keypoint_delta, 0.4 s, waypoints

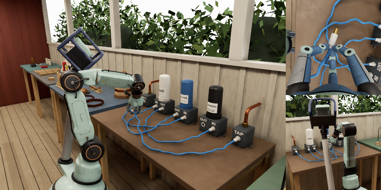R -58 490 1241, -9 88 47, 95 -7 31, 4, tips 0 -21 145, 4 1 146, -4 -1 146. Base. Camera 607, -1 29 96, 100 2 0

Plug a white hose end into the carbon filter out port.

R593485473497505510597497486t500537474i459478448m543478447 B500500500
